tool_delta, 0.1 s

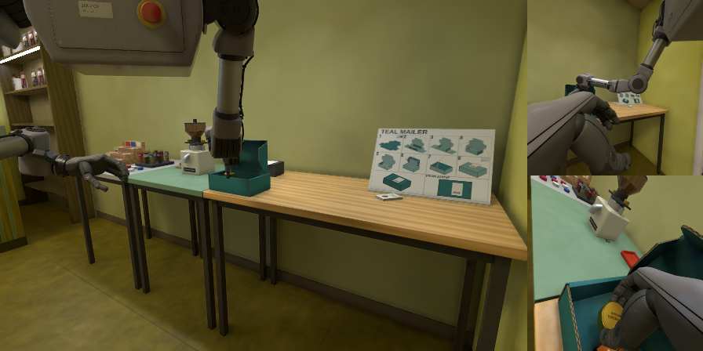R -169 253 1239, 0 100 -1, -9 1 100, 44, tips 15 15 124, 23 73 125, 5 76 125, -12 42 56, -28 40 52. L -442 177 777, 75 61 -28, -60 44 -67, 48, tips 15 -16 124, 23 -79 125, 5 -78 125, -14 -79 122, -35 -79 109. Base. Camera 1110, 0 21 98, 100 2 0

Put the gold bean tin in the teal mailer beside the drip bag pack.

R496507538499500500485t502524495i499489498m500487497r500500500l500500500 L500500500500500500501t500500500i500500500m500500500r500500500l500500500 B500500500
